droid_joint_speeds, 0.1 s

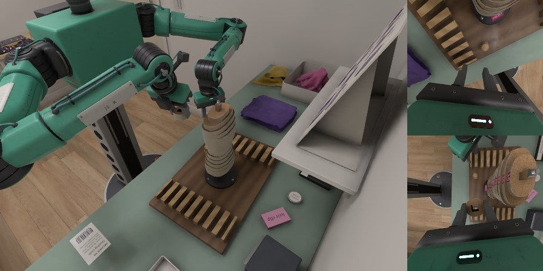R joints 89 38 -76 110 103 -85 -27, 521 -75 344, -6 33 -94, 99 17 0, 39. L joints 76 37 -86 115 78 -91 39, 495 117 177, 0 -1 -100, -62 -78 0, 37. Torso joints 701. Base. Camera 931 -480 776, -46 57 -69, 82 57 -7

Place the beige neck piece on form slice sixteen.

[0.31, -0.22, 0.18, -0.38, 0.23, -0.29, 0.14, 0.75, -0.09, -0.12, 0.01, -0.02, -0.10, -0.02, 0.71, 0.66, 0.001, 0.000, 0.000, 0.00]
